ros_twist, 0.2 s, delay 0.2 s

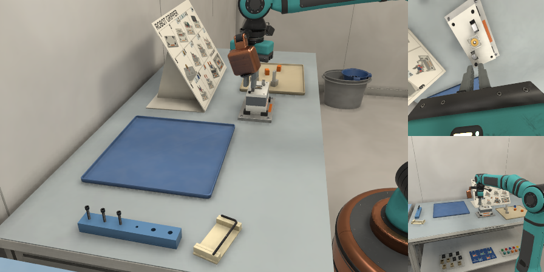R 591 225 106, 0 0 -100, -100 2 0, 12. Camera 254 1189 495, 39 -78 -48, -90 -44 -2

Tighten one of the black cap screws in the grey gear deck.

twist: {linear: {x: 0.001, y: 0.000, z: -0.047}, angular: {x: 0.00, y: 0.00, z: 0.11}}
gripper: {position: 0.012}
